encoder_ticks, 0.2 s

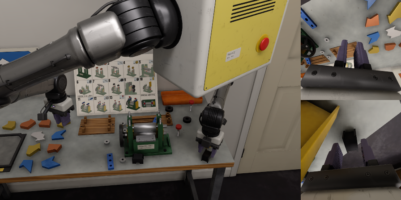R joints 31 26 -127 114 11 -76 8, 51 -108 49, 0 0 -100, -92 -39 0, 44. L joints 51 61 -87 105 62 -65 -12, 414 341 189, 0 -1 -100, 88 48 0, 18. Torso joints 702. Base. Camera -422 521 830, 66 -48 -57, -59 -81 -1
2401,2344,604,3342,2178,1187,2135,44,2631,2739,1056,3240,2759,1303,1915,18,702,0,0,2048

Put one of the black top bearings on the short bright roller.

2371,2351,633,3306,2167,1209,2104,44,2631,2738,1055,3239,2759,1304,1915,18,703,0,0,2048
